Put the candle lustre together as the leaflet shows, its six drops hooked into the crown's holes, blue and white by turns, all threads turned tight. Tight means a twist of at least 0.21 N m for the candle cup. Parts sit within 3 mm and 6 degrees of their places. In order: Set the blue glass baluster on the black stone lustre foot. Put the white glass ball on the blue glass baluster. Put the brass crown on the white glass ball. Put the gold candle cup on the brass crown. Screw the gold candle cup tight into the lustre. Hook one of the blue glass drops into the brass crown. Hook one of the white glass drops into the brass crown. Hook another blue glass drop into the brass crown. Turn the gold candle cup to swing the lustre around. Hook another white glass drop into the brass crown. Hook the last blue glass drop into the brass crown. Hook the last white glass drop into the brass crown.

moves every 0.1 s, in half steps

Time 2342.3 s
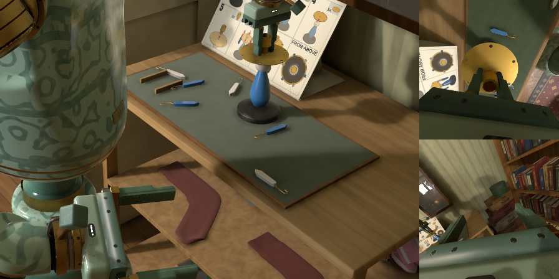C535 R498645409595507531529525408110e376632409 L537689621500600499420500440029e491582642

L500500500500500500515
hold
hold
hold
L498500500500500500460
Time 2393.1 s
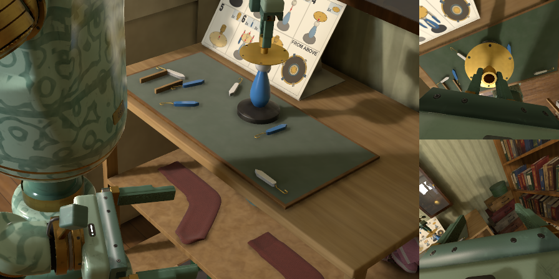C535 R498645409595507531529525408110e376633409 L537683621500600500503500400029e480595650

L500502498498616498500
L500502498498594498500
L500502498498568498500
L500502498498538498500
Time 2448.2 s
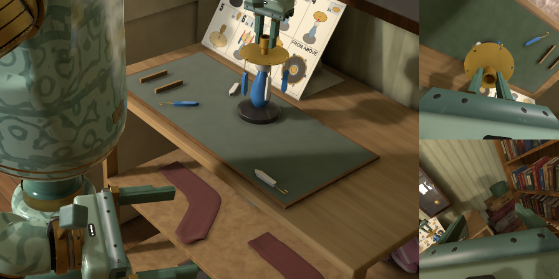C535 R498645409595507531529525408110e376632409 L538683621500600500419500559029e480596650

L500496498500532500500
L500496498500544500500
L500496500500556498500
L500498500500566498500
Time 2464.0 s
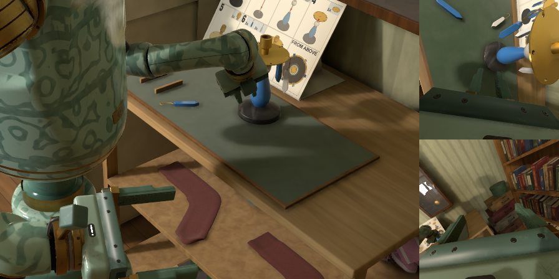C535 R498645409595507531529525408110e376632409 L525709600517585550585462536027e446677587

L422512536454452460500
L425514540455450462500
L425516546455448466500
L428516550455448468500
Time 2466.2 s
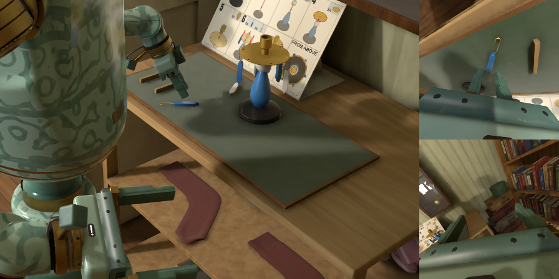C535 R498645409595507531529525408110e376632409 L490724626545589503492501600027e402659591

L519544504e529524492
L514534502
L510522501
L506510501
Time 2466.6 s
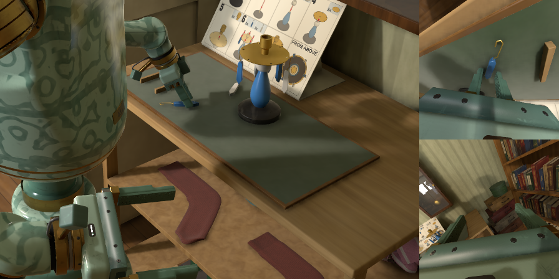C535 R498645409595507531529525408110e376632409 L493731626545589503492501600027e407663590

hold
L500500500
L500500500500500500473
hold
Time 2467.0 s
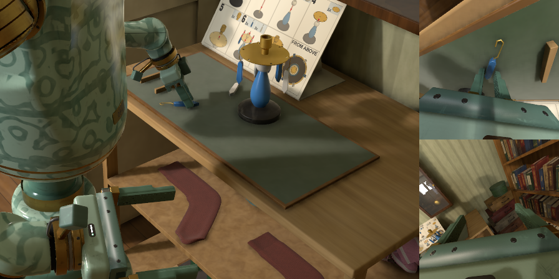C535 R498645409595507531529525408110e376632409 L493731626545589503492501600014e408663590

L500500500
hold
hold
hold
L505486495502504500500
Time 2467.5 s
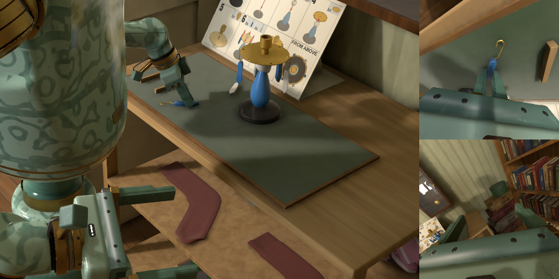C535 R498645409595507531529525408110e376632409 L493731626545589503492501600013e408663590

L515474488506510499500
L529468476512520496500
L542470464520530495500
L556472450525540493500
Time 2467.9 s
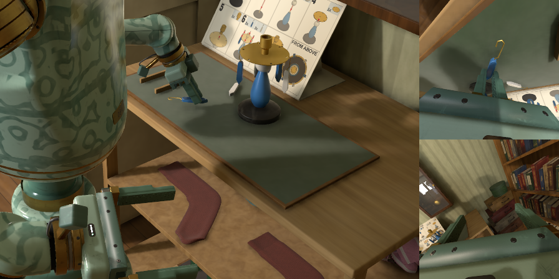C535 R498645409595507531529525408110e376632409 L500725620547588505509490599013e408663590

L567476441531548492500
L578480431537554491500e531520492
L585482424543558490500e539524491
L583484425545560490500e542524499
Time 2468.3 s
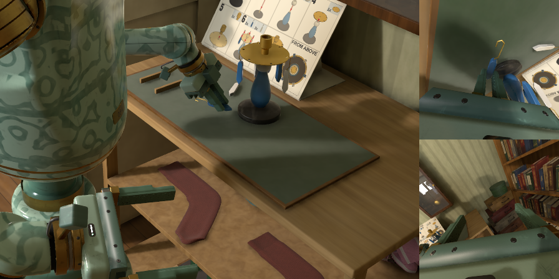C535 R498645409595507531529525408110e376632409 L516721605555583508544462581013e414667589

L579486429547560490500
L572486436549558492500
L567484443552556493500
L559482454552556493500
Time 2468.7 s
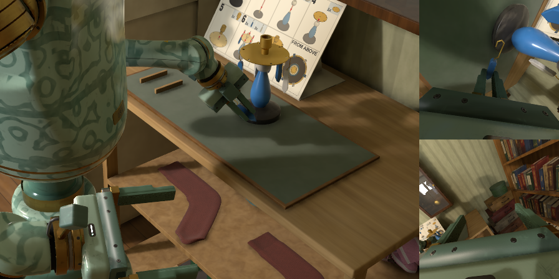C535 R498645409595507531529525408110e376632409 L532717593564576512567437538013e423671592

L551482461554554493500
L541482470556552493500
L535480477558550494500
L528478486558550496500
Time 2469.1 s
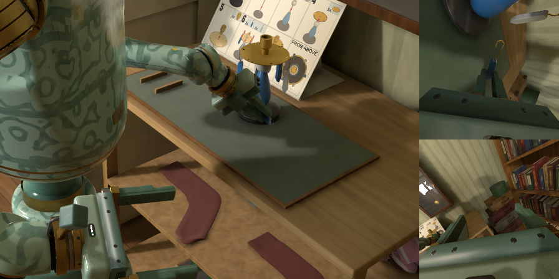C535 R498645409595507531529525408110e376632409 L540713587572567516569430483013e431672600

L523476493560548496500
L516476500560546496500
L511476507562544496500
L508476513564542498500
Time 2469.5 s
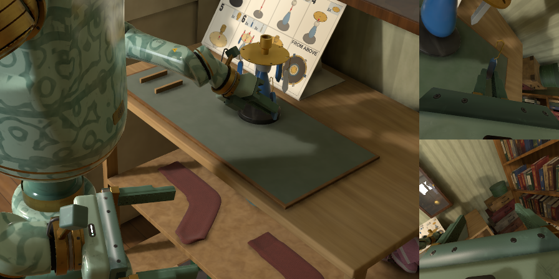C535 R498645409595507531529525408110e376632409 L544708587580557519553448433013e436669611

L506476517564540498500
L503476526564536498500
L500480534562534498500
L497486541552526499500
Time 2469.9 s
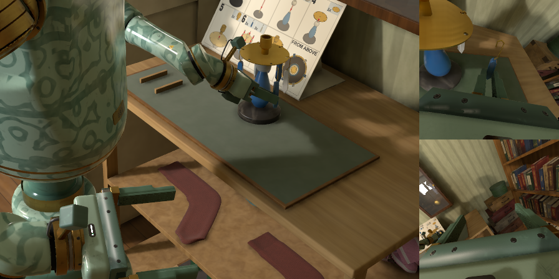C535 R498645409595507531529525408110e376632409 L544704593586547521532485406013e441662623

L496494545538518499500
L493500541522510499500
L492502533510504501500
L495502521
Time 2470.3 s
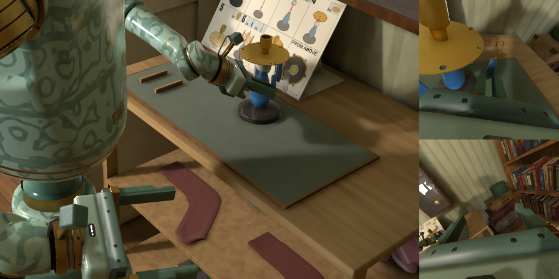C535 R498645409595507531529525408110e376632409 L543704601587544522525499403013e441656631

L499500508502500500500
hold
L500498500500500500500
hold
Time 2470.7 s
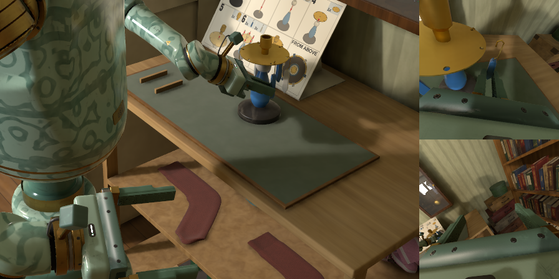C535 R498645409595507531529525408110e376632409 L543704601587544522525499403013e441656631

hold
L500500500
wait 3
L497498508
L496498517
L495500521498500498500
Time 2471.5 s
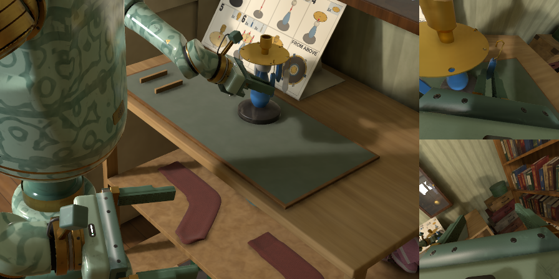C535 R498645409595507531529525408110e376632409 L542703603587544522525499403013e440654632

L494504519
L497504510
L499506506
L498508502
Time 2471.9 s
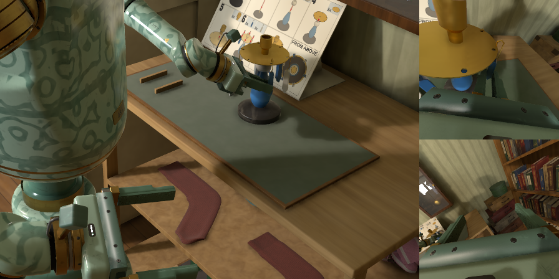C535 R498645409595507531529525408110e376632409 L542704606588543522525498403013e440653634

L498510500
L500510500
L500512500
L500508500
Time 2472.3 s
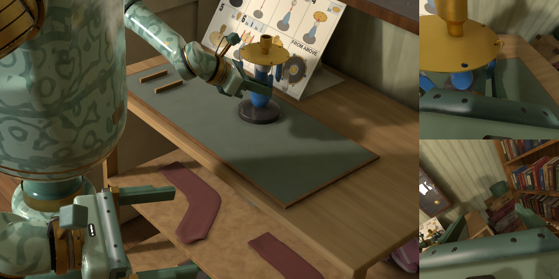C535 R498645409595507531529525408110e376632409 L542707606587543522525498403013e440654633

L500504500
hold
hold
hold
L500500500500500500510
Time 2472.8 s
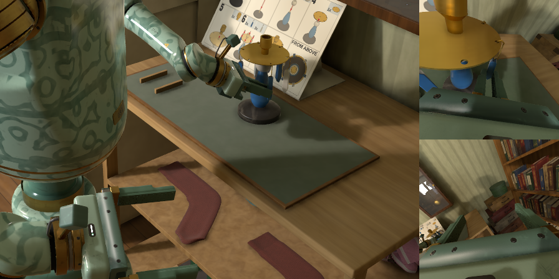C535 R498645409595507531529525408110e376632409 L542707606587543522525498403013e440654632

L500500500500500500508
hold
hold
L492498497500494500500
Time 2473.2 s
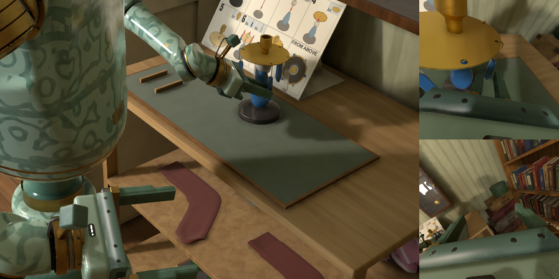C535 R498645409595507531529525408110e376632409 L542708606587543522525498403021e440654632

L479500491500486500500
L468500484500478502500
L465500478500474500500
L463500481500474502500
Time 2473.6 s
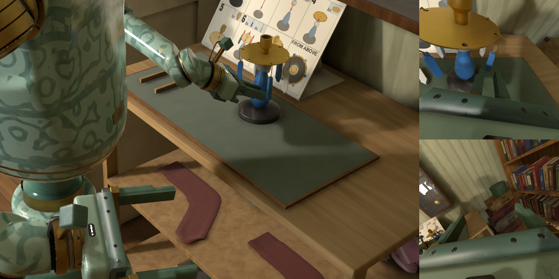C535 R498645409595507531529525408110e376632409 L536707603583544534538498408021e434660624

L461504493501478504500
L451508512503480508500
L438514534506476511500
L422518553508470515506
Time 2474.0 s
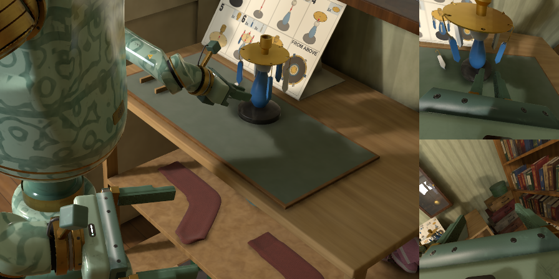C535 R498645409595507531529525408110e376632409 L526709605574547548553503415021e427663617

L408520567511466519500
L396522580513462521500
L391524591515460522500
L401522592509460521500
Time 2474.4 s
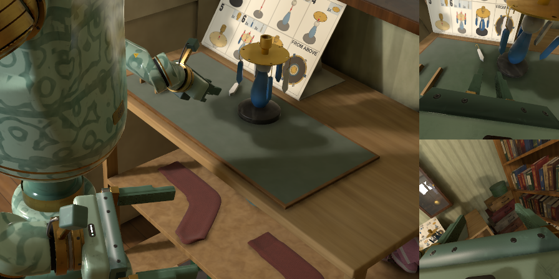C535 R498645409595507531529525408110e376632409 L505714621552552568571518432027e415660612

L417518590499464520500
L444512584486468520500
L471508574474472520500
L496502563464476517500
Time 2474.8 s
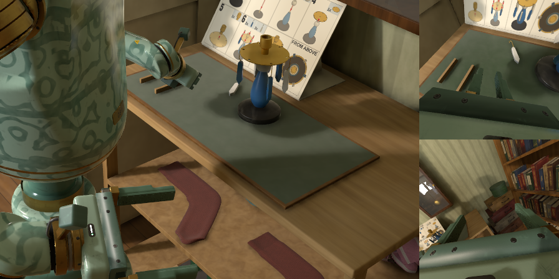C535 R498645409595507531529525408110e376632409 L492717638527563572582524448027e411657612

L519498550456480516500
L533494540451482514500
L542490531447484513500
L550488526445484511500
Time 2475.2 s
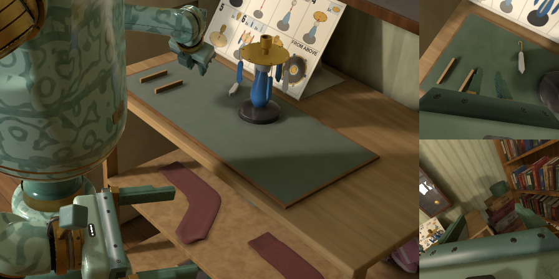C535 R498645409595507531529525408110e376632409 L498716647511586549586516452027e420660617

L557486521441486512500
L563486518437486514500
L569486515433484515500
L568488513432482517500
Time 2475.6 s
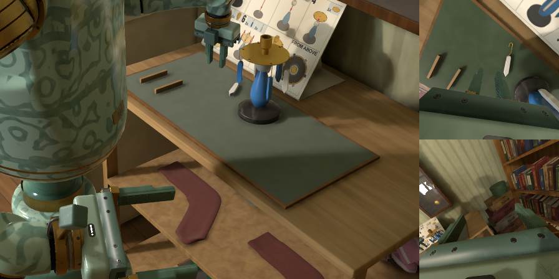C535 R498645409595507531529525408110e376632409 L510714651499600507590504457027e442660627

L564492510436484518500
L553502505446486515500e624466522
L538514499457488514500
L523524491471492510500
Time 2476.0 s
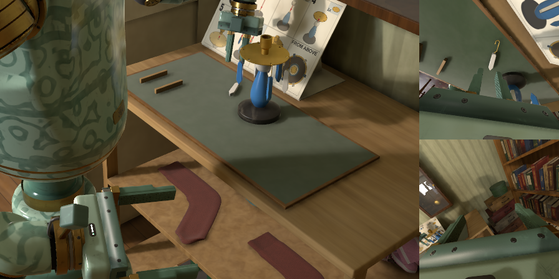C535 R498645409595507531529525408110e376632409 L522715652488594467594499465027e468653632

L509528489485496506500
L501524490494498501500
L497516494
L500506498500498500500
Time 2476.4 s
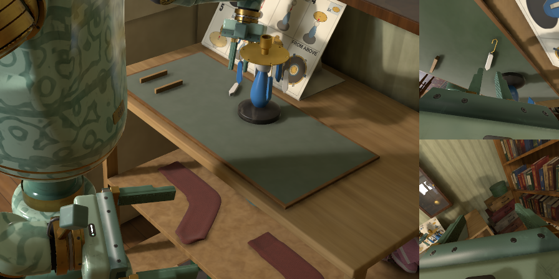C535 R498645409595507531529525408110e376632409 L523719650487590459594499467027e474652631

hold
hold
hold
hold
hold
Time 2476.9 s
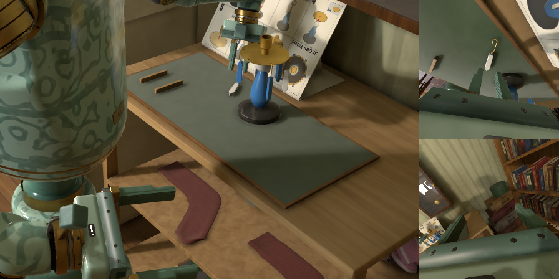C535 R498645409595507531529525408110e376632409 L524719650487590459595499468027e474652631

L497516494
L494534487
L491546481
L489546479
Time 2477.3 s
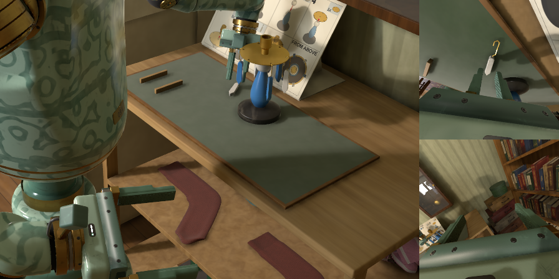C535 R498645409595507531529525408110e376632409 L522727647487590459595499468027e475654629

L492536485
L495524491
L499512494
hold
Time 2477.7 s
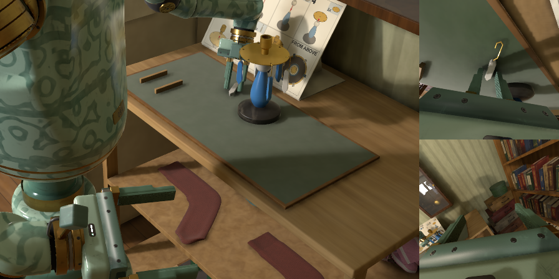C535 R498645409595507531529525408110e376632409 L521731645487590459595499468027e475655627

L500500500
L500500500500500500473
hold
L500500500
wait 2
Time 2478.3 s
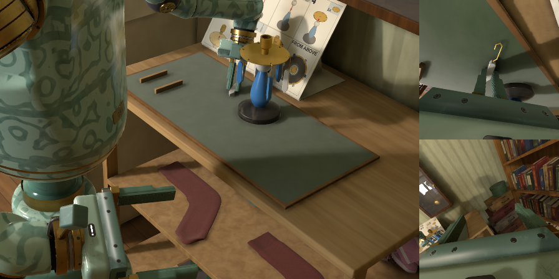C535 R498645409595507531529525408110e376632409 L521731645487590459595499468013e475655627

hold
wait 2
L500484498502496500500
L499468494502490500500
L494462489502476500500
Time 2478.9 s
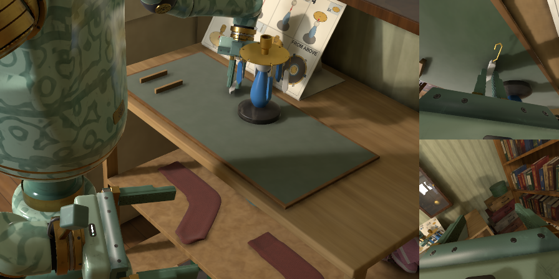C535 R498645409595507531529525408110e376632409 L521728644488591460596500471013e471656628

L491464481502460502500
L488470473502444502500
L486478468500434502500e417526483
L481486466498426500500e418528472
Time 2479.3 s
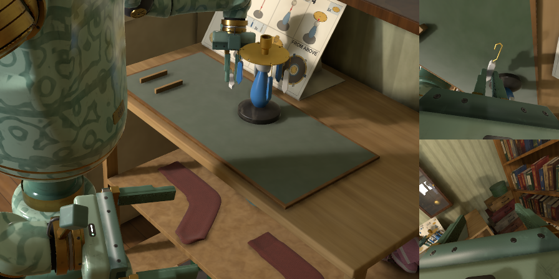C535 R498645409595507531529525408110e376632409 L519722640502592461600501508013e456660627

L482492468494424501500e423526464
L482496468490424499500e430524457
L482500468486426500500e435526450
L482502468482428498500e440524443
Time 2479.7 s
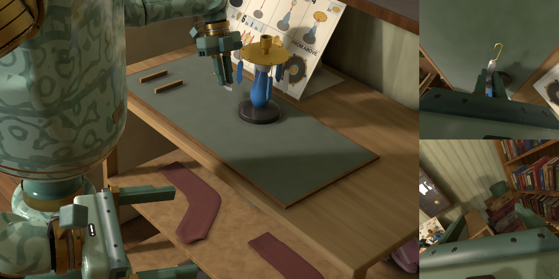C535 R498645409595507531529525408110e376632409 L515721633523590463581503558013e441666618

L482504468480428499500e446524439
L482504470476430499500e453520436
L484502470472432500500e459518435
L486500472466434500500e466512438
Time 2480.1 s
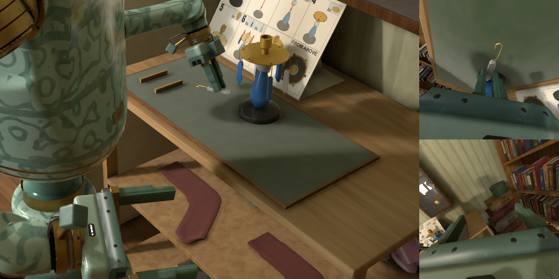C535 R498645409595507531529525408110e376632409 L512721627542584465542516589013e430670605

L488498471462436503500e472510441
L488496471460438503500
L490496471456440506500
L492494471452442506500
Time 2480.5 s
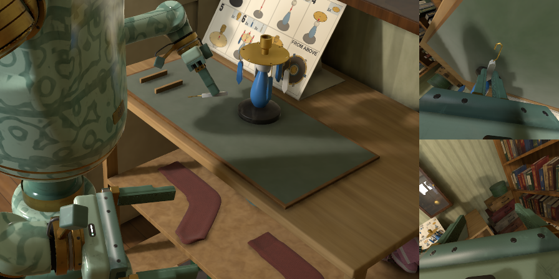C535 R498645409595507531529525408110e376632409 L509721621556575465498543590013e425671593

L494492472451446508500
L496490472447448511500e490502469
L499488474445452513500e493502475
L501486474444454515500e492498483
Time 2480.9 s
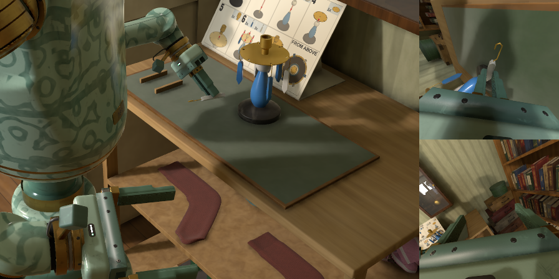C535 R498645409595507531529525408110e376632409 L508719615564566462463571561013e422672587

L503484475442456518500e491496491
L505484475440460520500
L507482477440462522500
L509480477441464526500
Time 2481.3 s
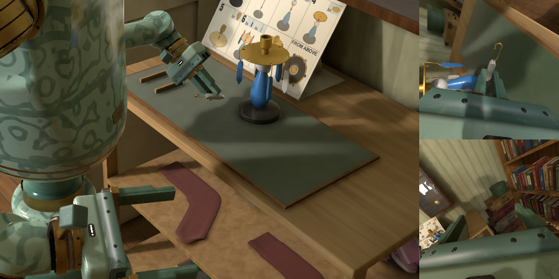C535 R498645409595507531529525408110e376632409 L509715610568558456440579512013e420671587

L513478478439468528500e496496519
L514478480437470530500e501498524
L516476480438470532500e502496528
L518476482440472536500e500494534
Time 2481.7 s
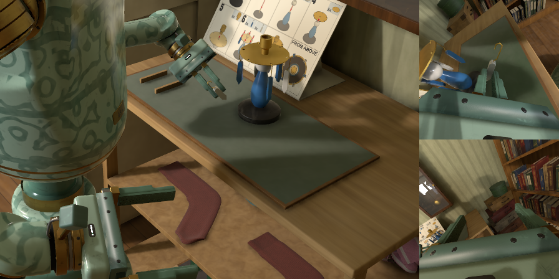C535 R498645409595507531529525408110e376632409 L512711606567552447427559465013e419670592

L520476485440472536500e505494538
L523478491442474536500e509494539
L528478494444476536500e515494540
L531480502454480530500
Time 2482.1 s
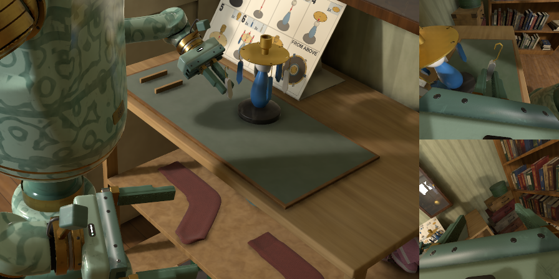C535 R498645409595507531529525408110e376632409 L517706603565545439426518435013e421669600

L532484510465486523500
L528488516478492515500
L522494515489496508500
L513496510496498503500
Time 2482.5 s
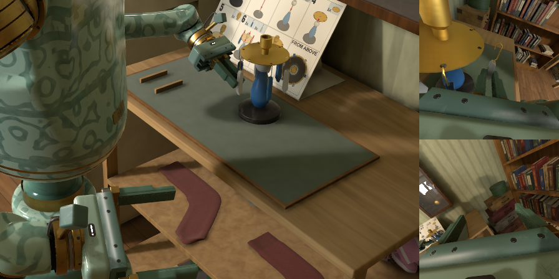C535 R498645409595507531529525408110e376632409 L523704606564542435430496429013e426668607

L507498505
L502500502500498500500
hold
hold
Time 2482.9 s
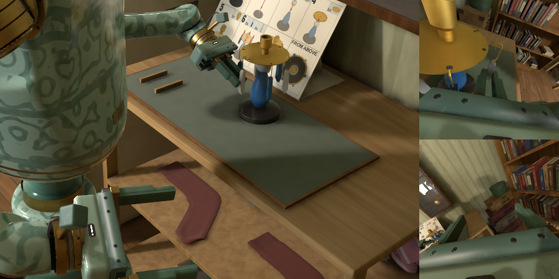C535 R498645409595507531529525408110e376632409 L524704607564542436431495428013e427668607

hold
hold
L505498507
L510498513
L510498515
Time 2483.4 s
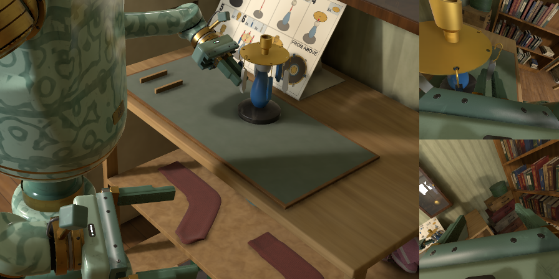C535 R498645409595507531529525408110e376632409 L525703608564542436431495428013e428668608

L509500511500500498500
L505502507
hold
L500506502
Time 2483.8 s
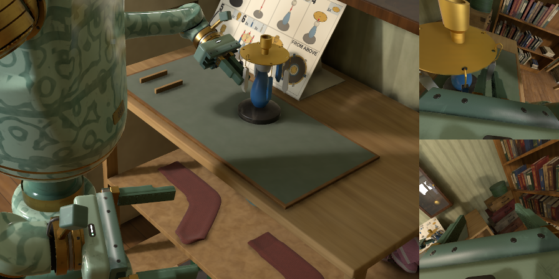C535 R498645409595507531529525408110e376632409 L526704610565541436431496428013e430668609

L500510500
L500512500
L500510500
L500506500
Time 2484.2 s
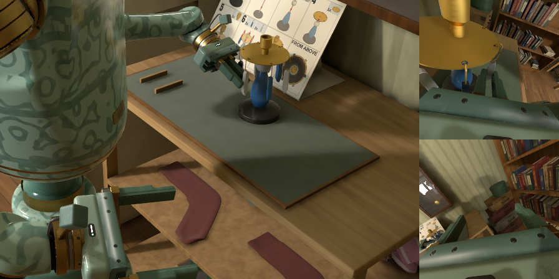C535 R498645409595507531529525408110e376632409 L526706610565541435431496428013e430668609

L500504500
hold
hold
hold
L500500500500500500510
